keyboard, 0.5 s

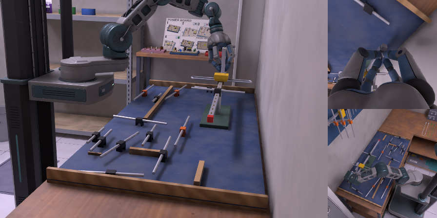R 276 296 1628, 20 91 -37, 80 -36 -47, 14, tips 0 -17 157, 17 0 158, 0 16 157, -15 0 157. Base. Camera 445, 1 29 96, 100 -3 0

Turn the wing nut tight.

> i5 e25 l10 x1 ring -2 0 1 B 0 0 -0.1
